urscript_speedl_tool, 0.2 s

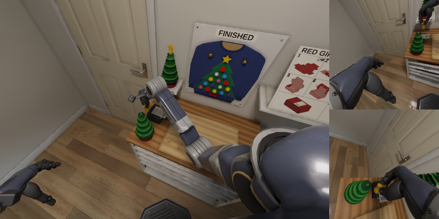R -104 554 497, 0 100 0, -52 0 85, 5, tips 15 36 124, 23 55 126, 6 56 125, -10 43 56, -22 42 50. L -363 489 99, 24 97 9, 37 0 -93, 96, tips 15 12 123, 21 -106 124, 4 -106 125, -13 -107 122, -28 -104 102. Base. Head -22 50. Camera 855, 0 77 64, 100 0 0

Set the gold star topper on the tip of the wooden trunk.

speedl(in_tool([0.023, 0.002, 0.000, 0.00, 0.00, 0.00]), a=5) # right
rq_move(255) # right
set_thumb([0.000, 0.000, 0.000]) # right
set_index([0.000, 0.000, 0.000]) # right
set_middle([0.000, 0.000, 0.000]) # right
set_ring([0.000, 0.000, 0.000]) # right
set_little([0.000, 0.000, 0.000]) # right
speedl(in_tool([0.000, 0.000, 0.000, 0.00, 0.00, 0.00]), a=5) # left
rq_move(0) # left
set_thumb([0.000, 0.000, 0.000]) # left
set_index([0.000, 0.000, 0.000]) # left
set_middle([0.000, 0.000, 0.000]) # left
set_ring([0.000, 0.000, 0.000]) # left
set_little([0.000, 0.000, 0.000]) # left
set_base([0.000, 0.000, 0.00])
set_head([0.00, 0.00])
